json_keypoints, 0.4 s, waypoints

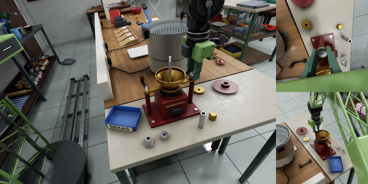R 949 -25 143, 0 0 -100, 29 -96 0, 27. Base. Camera 788 -480 461, -8 78 -62, 99 0 -13
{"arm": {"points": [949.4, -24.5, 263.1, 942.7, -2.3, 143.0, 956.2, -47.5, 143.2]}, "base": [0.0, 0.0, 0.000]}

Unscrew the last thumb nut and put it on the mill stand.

{"arm": {"points": [949.1, -24.5, 263.2, 933.2, -13.5, 143.1, 965.6, -36.1, 143.2]}, "base": [0.0, 0.1, 0.000]}
